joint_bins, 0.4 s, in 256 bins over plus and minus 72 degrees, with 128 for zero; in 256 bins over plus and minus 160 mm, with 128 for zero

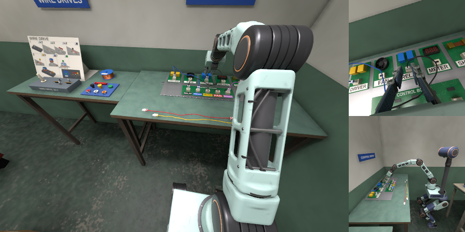R joints -4 34 -2 73 0 33 2, 782 33 924, 64 1 -77, 3 -100 1, 28. Torso joints 150. Base. Camera -1 147 1287, 68 11 -73, 16 -99 0

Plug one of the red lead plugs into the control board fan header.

123 121 125 111 120 152 125 52 128 128 128 128
